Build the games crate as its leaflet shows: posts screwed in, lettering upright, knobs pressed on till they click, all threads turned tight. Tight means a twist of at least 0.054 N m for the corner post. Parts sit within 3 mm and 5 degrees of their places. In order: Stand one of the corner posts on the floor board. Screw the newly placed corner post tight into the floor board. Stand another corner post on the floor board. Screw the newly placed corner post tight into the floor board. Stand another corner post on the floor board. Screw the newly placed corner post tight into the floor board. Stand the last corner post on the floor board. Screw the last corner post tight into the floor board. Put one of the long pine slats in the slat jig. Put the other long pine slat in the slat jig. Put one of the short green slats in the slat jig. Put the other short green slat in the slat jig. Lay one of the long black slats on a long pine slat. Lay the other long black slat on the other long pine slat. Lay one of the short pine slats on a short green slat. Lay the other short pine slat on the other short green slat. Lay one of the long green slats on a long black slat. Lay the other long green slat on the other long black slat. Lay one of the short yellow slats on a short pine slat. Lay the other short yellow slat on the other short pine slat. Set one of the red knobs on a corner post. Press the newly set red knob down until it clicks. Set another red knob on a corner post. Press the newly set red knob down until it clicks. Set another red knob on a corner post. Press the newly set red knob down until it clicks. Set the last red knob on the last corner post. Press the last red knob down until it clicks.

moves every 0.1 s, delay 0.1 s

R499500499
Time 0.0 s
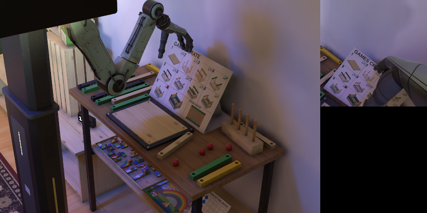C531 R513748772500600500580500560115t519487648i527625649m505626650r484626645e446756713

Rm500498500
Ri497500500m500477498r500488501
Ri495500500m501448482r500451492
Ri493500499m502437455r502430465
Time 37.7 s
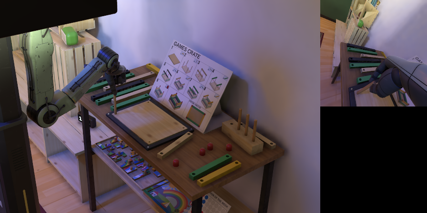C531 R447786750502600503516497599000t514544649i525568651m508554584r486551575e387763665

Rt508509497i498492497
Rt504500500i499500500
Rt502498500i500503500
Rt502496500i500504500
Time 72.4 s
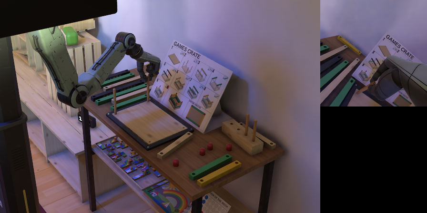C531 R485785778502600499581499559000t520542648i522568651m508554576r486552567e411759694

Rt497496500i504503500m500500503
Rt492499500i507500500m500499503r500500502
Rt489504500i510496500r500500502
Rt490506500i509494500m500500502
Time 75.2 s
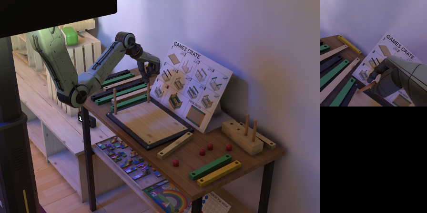C531 R484785778502600498581500559000t509546648i532562650m508553583r487550574e412759694

Ri497497499
Rt508504499
Rt508505498i497498498
Rt507505498i496497498
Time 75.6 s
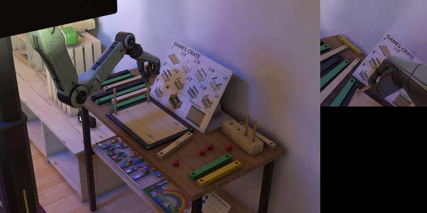C531 R484785778502600498581500559000t513545648i529561650m508553583r487550574e411759694

Rt506506497i496497498
Rt506506498i497499499
hold
R502502497
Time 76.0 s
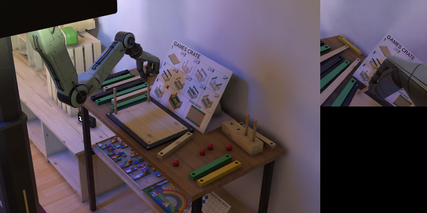C531 R484785779502600498581499559000t520546647i524557649m508553583r487550574e411759694

Rt501496500i497511502
Rt501493500i497514502
Rt501493500i497514502
Rt497496500i502512501
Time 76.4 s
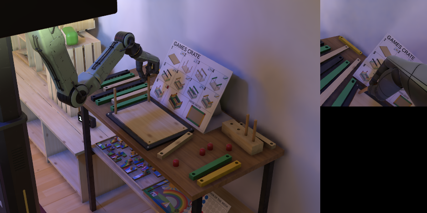C531 R483785779502600498581499559000t520540648i523560650m508553583r487550574e411759694

Rt491501500i507509501
Rt488505500i510502500
Rt490507500i509496500
Rt497507500i503494500
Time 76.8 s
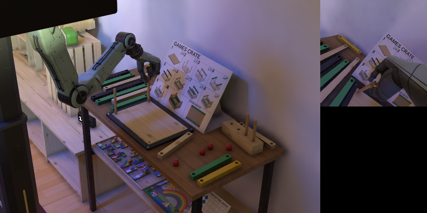C531 R485786777502600498581500559001t510541648i532568651m508553583r487550574e412759694

Rt504508499i498492498
Rt508509499i495490498
Rt508505500i496494499
hold
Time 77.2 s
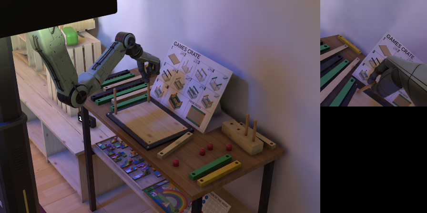C531 R484786778502600498581500559000t511547648i531560650m508553583r487550574e412759694

Rt507504499i497497499
Rt507504498i497497498
Rt507505497i497498498
Rt507505497i497498498
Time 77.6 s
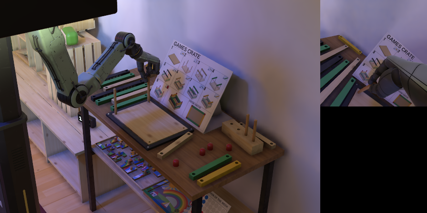C531 R484786778502600498581500559000t516545648i528559650m508553583r487550574e411759694

Ri496501499
Rt506506498
hold
Rt504497500i498510502
